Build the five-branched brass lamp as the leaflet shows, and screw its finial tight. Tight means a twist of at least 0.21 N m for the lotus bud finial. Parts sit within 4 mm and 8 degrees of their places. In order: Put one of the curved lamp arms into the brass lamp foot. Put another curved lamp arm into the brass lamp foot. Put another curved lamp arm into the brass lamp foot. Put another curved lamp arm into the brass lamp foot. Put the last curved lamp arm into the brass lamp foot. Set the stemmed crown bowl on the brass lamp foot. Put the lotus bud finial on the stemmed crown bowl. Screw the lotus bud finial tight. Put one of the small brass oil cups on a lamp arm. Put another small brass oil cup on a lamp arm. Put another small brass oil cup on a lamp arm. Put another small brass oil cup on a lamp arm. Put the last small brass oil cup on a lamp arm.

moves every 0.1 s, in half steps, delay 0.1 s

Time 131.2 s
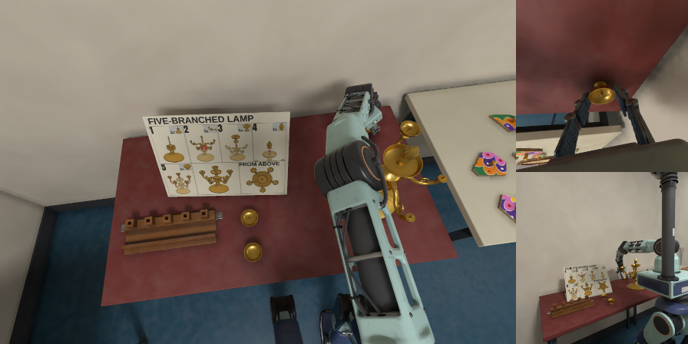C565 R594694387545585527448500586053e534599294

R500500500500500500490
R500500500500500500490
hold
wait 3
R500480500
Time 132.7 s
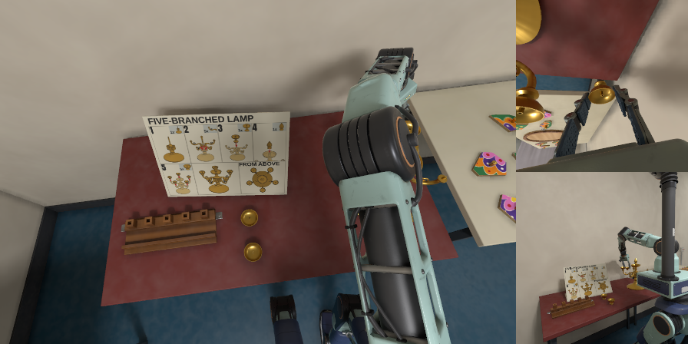C565 R602657381544584531444499583052e531570289

R548412427500494500500
R547430408499496502500
R540448393499496504500
R532468384496494505500
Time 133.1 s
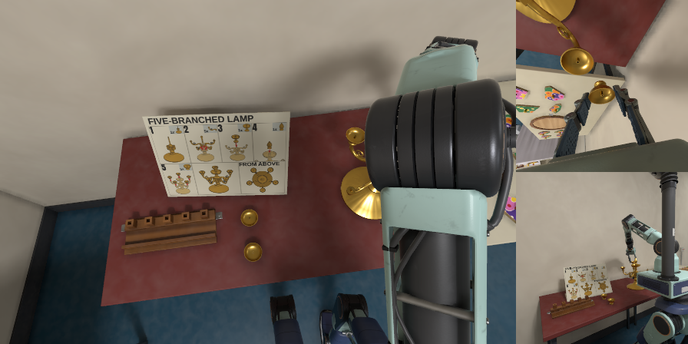C565 R612639364543584534440498580052e534548278

R525484378496492505500
R518496376496490505500
R511506376496488505500
R508516381497488503500
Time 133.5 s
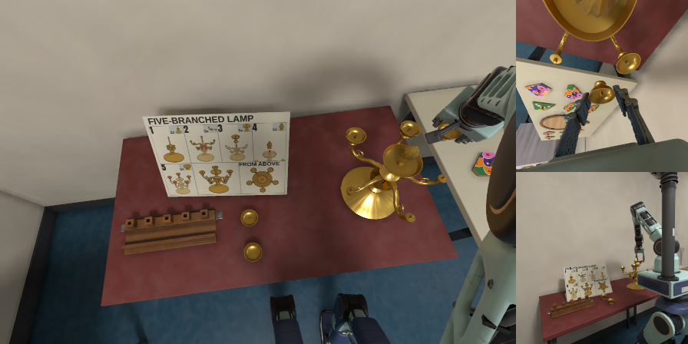C565 R617636338538585536434497575052e541529261

R504524392497490503500
R502526421497492503500
R502526454
R502522480497498501500
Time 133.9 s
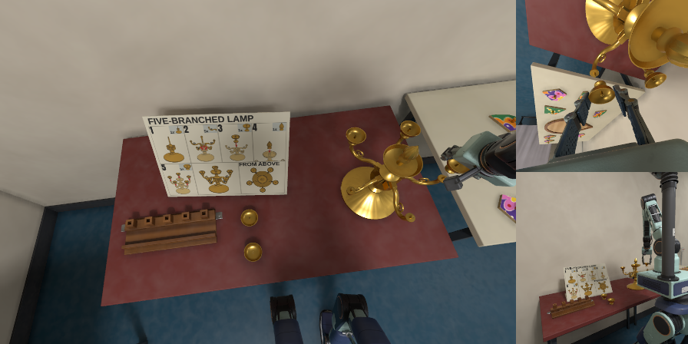C565 R618641317534586538429497570052e552519246

R500514494
R499506497
R500502500
hold
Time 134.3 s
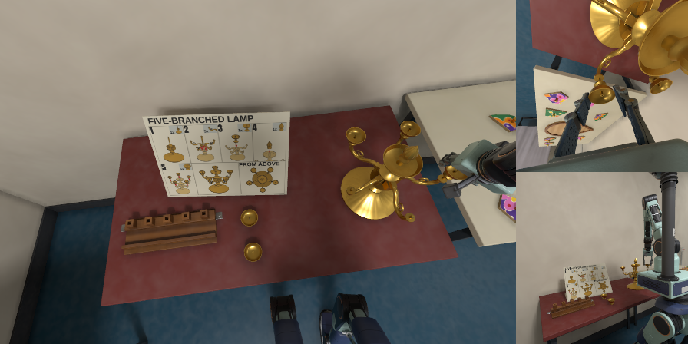C565 R618644316533587537428498570052e554520245

hold
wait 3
R502502501502500501500
R504506501504500501500
R502510501
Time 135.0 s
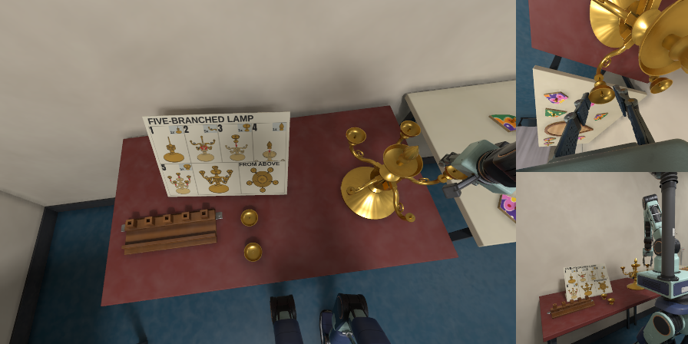C565 R619644316533586538429497570052e555520245

R500512500
R498512499
R498512499
R498512499
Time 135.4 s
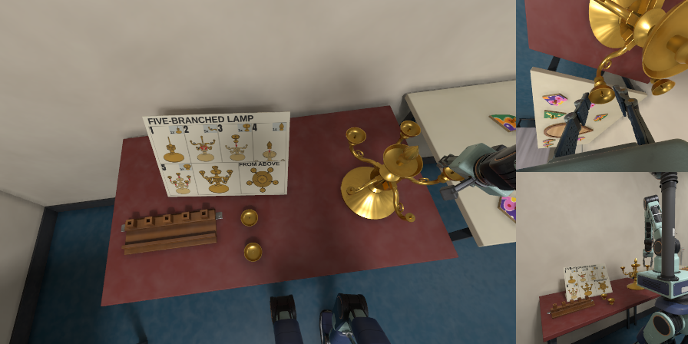C565 R619647316533586539429496570052e558520246

R500510500
R500506500
hold
hold
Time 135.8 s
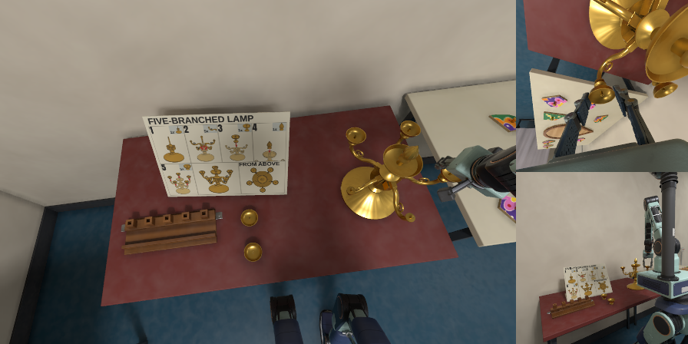C565 R619649316533586539429496570052e559521246

R500504500
R500506500
R500506500
R500504500500500500523
hold
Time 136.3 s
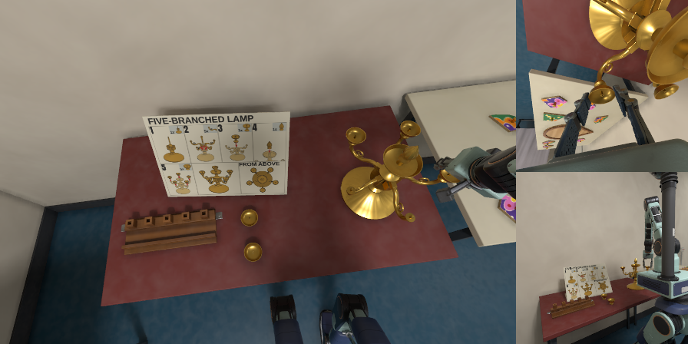C565 R619650316533586539429496570052e560521247

hold
hold
hold
hold
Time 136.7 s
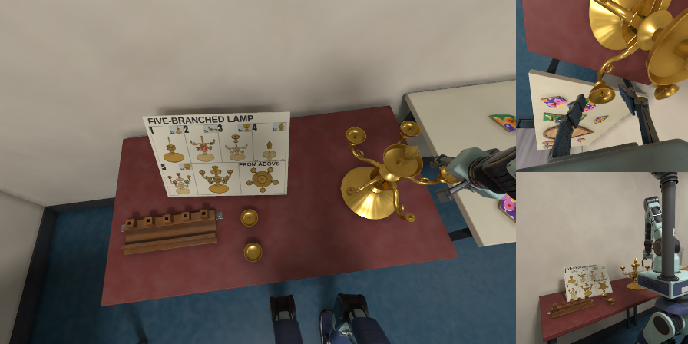C565 R619650316533586539429496570076e560522247

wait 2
R497484497
R491462495500498500500
R481432500500494500500
R471414514500488500500
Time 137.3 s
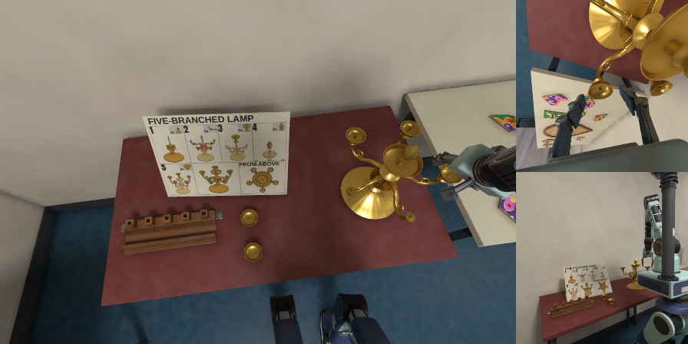C565 R617642316532586539427496568076e555518242

R453408536501480498500
R439416554501472498500
R423430566501466498500
R408448568501464498500
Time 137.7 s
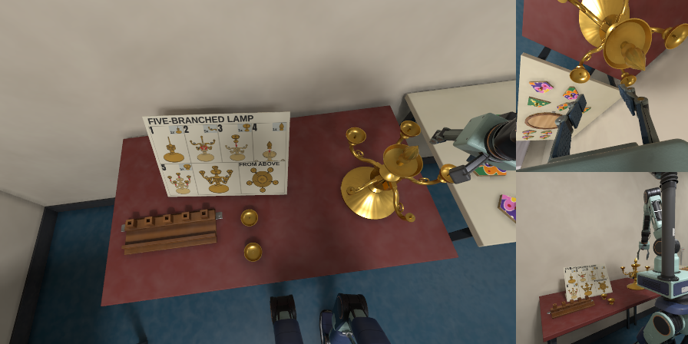C565 R604624326525586546415497553076e548514233

R391468560501466498500
R384488550498470499500
R378508535497474501500e472500504
R374522522497478501500
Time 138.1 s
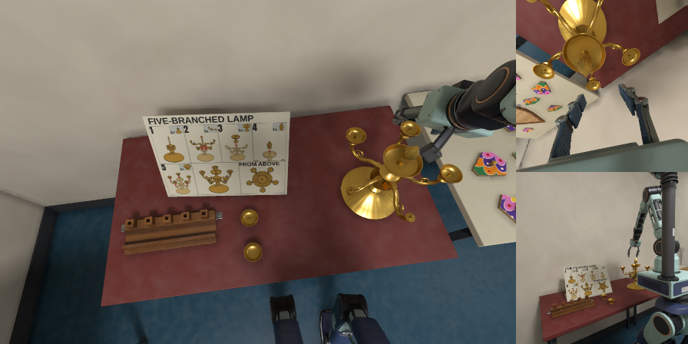C565 R582620336516586549406498534076e545513232

R376532508498480499500
R380540496498482499500
R380548488497482501500
R384552483497482501500
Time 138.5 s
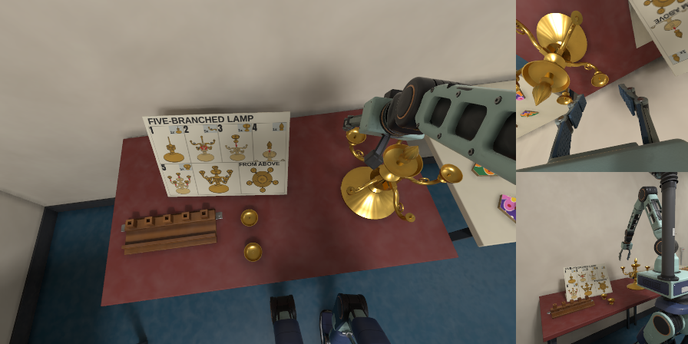C565 R556627336509587549402499521076e538514233

R386556475499480502500
R391560468500478500500
R395562459502478501500
R399564454502476501500
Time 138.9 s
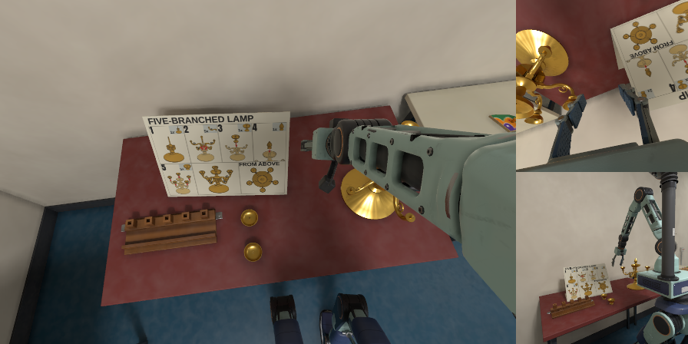C565 R532640330502587550400499505076e531515235

R405566449502474501500
R408570444504472501500
R410572439506468502500
R415572436506468502500
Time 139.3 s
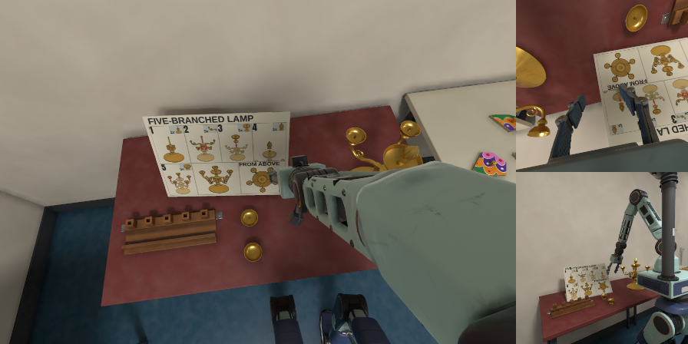C565 R511655319493585551401500486076e525518239

R418574433508466502500
R420576433507466504500
R428576436507468504500
R438572443507470504500
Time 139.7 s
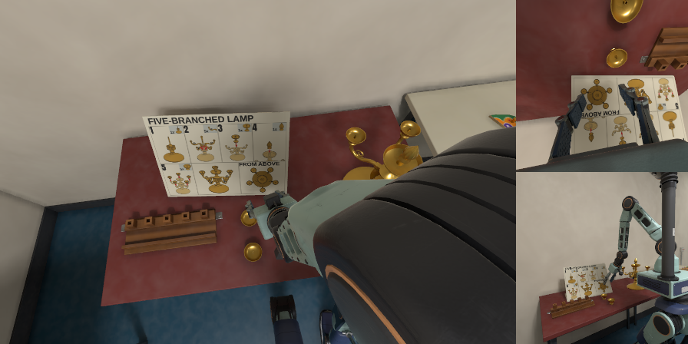C565 R494671304479582553407500462076e517526250

R456558459505478504500
R474542477501486503500
R487526490499492502500
R495514496
